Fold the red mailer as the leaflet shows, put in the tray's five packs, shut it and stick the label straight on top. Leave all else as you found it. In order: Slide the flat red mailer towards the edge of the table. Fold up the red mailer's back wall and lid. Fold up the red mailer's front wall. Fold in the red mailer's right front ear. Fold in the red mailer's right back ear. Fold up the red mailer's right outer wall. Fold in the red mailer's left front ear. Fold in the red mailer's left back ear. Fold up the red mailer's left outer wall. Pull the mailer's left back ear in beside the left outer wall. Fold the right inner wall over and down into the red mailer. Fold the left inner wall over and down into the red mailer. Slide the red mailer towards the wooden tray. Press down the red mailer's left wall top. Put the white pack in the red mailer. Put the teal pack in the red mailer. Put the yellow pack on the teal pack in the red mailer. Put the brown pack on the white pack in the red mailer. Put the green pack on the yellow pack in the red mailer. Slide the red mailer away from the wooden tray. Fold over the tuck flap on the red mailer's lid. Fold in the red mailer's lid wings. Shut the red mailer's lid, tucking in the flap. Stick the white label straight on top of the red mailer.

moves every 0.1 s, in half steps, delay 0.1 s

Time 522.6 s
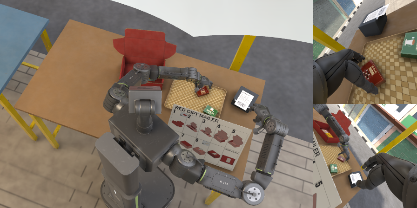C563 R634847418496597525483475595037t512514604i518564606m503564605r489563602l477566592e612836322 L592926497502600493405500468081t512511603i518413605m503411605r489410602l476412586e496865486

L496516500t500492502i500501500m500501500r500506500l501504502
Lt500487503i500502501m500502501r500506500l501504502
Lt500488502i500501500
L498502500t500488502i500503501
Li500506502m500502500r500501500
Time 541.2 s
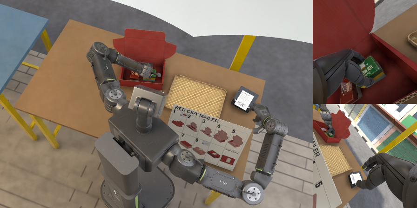C563 R633847418496597525483475595037t512514604i518564606m503564605r489563602l477566592e612836322 L510921523506600500490500400049t512490605i517428605m504428606r490429602l477429591e441836497

Lt500502500i500497500m500497500r500497500l500499501
Lt500508500i500494500m500494500r500494500l500494499
Li500496500m500496500r500496500
Lt501505500i500499500m500499500r500499500
hold
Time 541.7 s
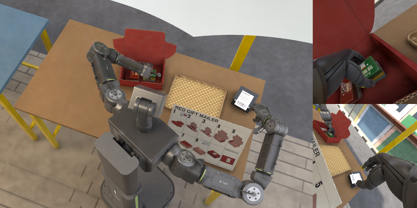C563 R633847418496597525483475595037t512514604i518564606m503564605r489563602l477566592e612836322 L510921523506600500490500400062t512497605i517422605m503423606r490422602l477423591e441836497

L499492498
L499464498
L499432498
L497408499
L497406499
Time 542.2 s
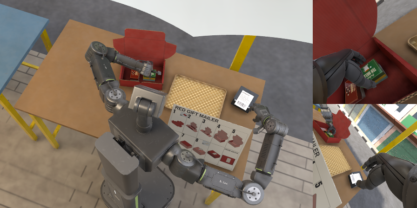C563 R633847418496597525483475595037t512514604i518564606m503564605r489563602l477566592e612836322 L511914523507600500490500400063t512499605i517423605m503423606r490423602l477422590e439835497

L497424499
L501448497498502501500
L507468485500516500500
L516480473500530500500
L520484461502542499500
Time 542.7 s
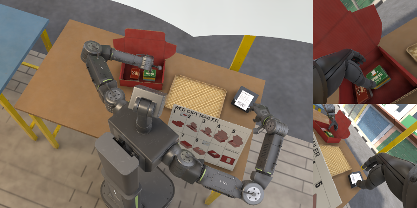C563 R633847418496597525483475595037t512514604i518564606m503564605r489563602l477566592e612836322 L511901522506600499486500401063t512499605i517423605m503423606r490423602l477422590e433831495

L521486458502544499500
L521486458502544499500
L521488458500544500500
L521488458501546502500
L521488458501546502500e496492499
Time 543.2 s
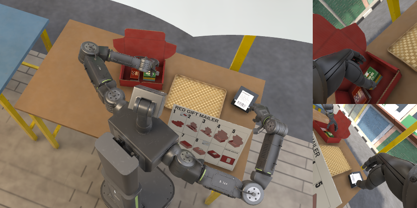C563 R633847418496597525483475595037t512514604i518564606m503564605r489563602l477566592e612836322 L516898513506600498455501411063t512499605i517423605m503423606r490423602l477422590e430831493

L519486459502546499500e495490498
L519486459502544499500
L521486458502544499500
L521488458500544500500
L521486458500546500500
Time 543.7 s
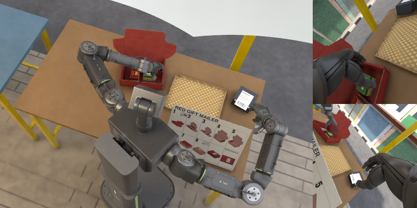C563 R633847418496597525483475595037t512514604i518564606m503564605r489563602l477566592e612836322 L521895504504600499428502431063t512499605i517423605m503423606r490423602l477422590e429829493

L522486460500546500500
L522486460502544499500
L521488458502544499500
L521488458500544500500
L521488458500544500500
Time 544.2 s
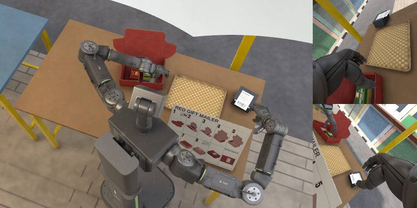C563 R633847418496597525483475595037t512514604i518564606m503564605r489563602l477566592e612836322 L526893495503600498409502459063t512499605i517423605m503423606r490423602l477422590e430829493

L521486458500544500500
L521486458502546499500
L521486458502546499500
Re501502502 L518488462502542499500e528484513
L512492474500528500500e522486509
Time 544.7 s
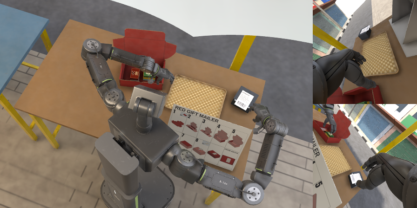C563 R633847418496597525483475595037t512514604i518564606m503564605r489563602l477566592e612836322 L530890487502600498400502492063t512499605i517423605m503423606r490423602l477422590e434827495

hold
L501498496
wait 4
L497500499
hold
hold
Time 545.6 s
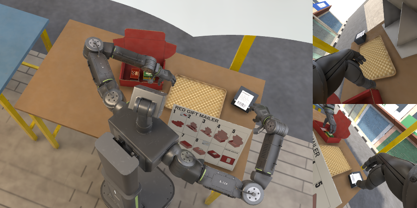C563 R633847418496597525483475595037t512514604i518564606m503564605r489563602l477566592e612836323 L532889485502600498400502501063t512499605i517423605m503423606r490423602l477422590e436825496

L497500499 B500500501
B500502508
B500505521
B499509536
B499512549
B498515560
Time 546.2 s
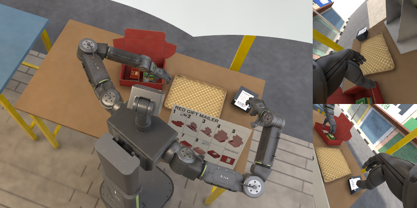C563 R629848429494597525476475594037t512514604i518564606m503564605r489563602l477566592e613836330 L522889488502600498400502493063t512499605i517423605m503423606r490423602l477422590e428825494

B498517568
B497519574
B498520578
B498519578
B498518575
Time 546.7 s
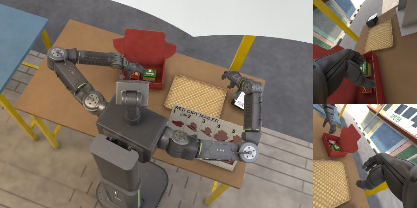C563 R602847468488597522453475585037t512514604i518564606m503564605r489563602l477566592e613836366 L484889498503600499405502468063t512499605i517423605m503423606r490423602l477422590e394825480

B497517568
B498515560
B499512549
B499509536
B499506521
